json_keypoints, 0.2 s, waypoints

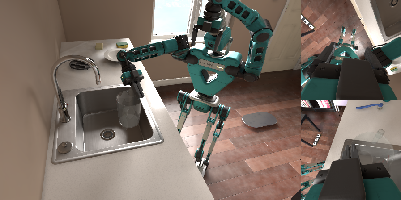R 583 -208 1095, 42 72 -56, 89 -46 7, 8. L 347 -17 1308, 0 0 -100, 0 -100 0, 94. Camera 1231 166 1665, -70 -35 -62, -48 88 5
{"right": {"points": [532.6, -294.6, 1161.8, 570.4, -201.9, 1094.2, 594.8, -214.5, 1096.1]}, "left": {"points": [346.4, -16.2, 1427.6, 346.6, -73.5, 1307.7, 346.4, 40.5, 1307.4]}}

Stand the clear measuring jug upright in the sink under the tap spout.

{"right": {"points": [515.7, -336.9, 1150.2, 568.6, -252.5, 1082.4, 585.0, -264.0, 1084.0]}, "left": {"points": [346.3, -16.3, 1427.6, 346.6, -73.5, 1307.8, 346.3, 40.5, 1307.5]}}
